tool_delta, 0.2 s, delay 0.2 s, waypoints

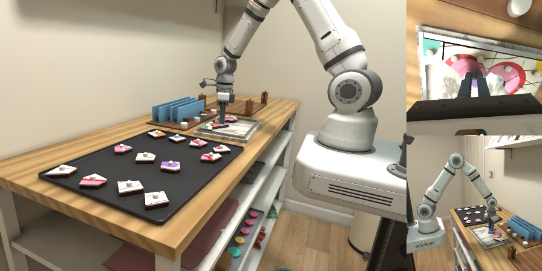R 89 279 1062, 0 100 0, 12 0 99, 11. Base. Camera 1200, 1 31 95, 100 -4 0

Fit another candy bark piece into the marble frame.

R499500500500500498515 B500500500
